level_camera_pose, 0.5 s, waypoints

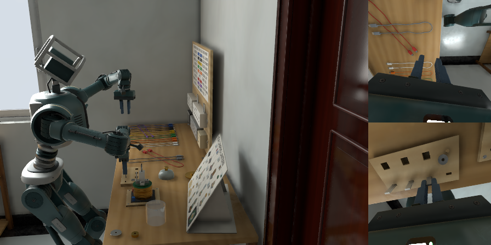R -305 757 1691, 0 100 0, 11 0 -99, 11. L -335 524 1988, 0 100 0, -99 0 14, 27. Base. Camera 805, 0 29 96, 100 1 0
R424689673500600500511500401011 L416631747500600500401500514027 B500500500

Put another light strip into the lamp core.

R428682671500600500530500405007
